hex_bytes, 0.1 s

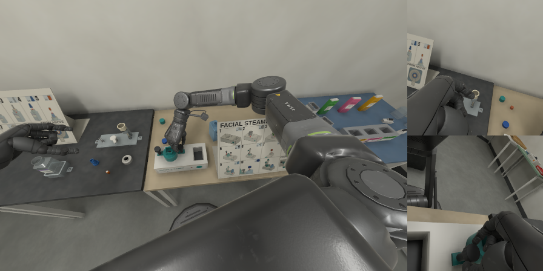R -110 561 335, 0 100 0, -47 0 -88, 18, tips 15 24 124, 15 70 125, 7 43 74, -10 41 66, -22 39 59. L -379 319 214, 56 70 43, 61 0 -79, 54, tips 16 0 125, 15 -93 126, 6 -44 74, -10 -40 66, -22 -39 59. Base. Head -23 54. Camera 689, 0 81 58, 100 0 0

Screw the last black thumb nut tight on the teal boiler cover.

8008008007F9800597CFE8008008008008008008008008008008008008008008008008008008008008006F6800800800800800800800800800800800800800800800800800800800800
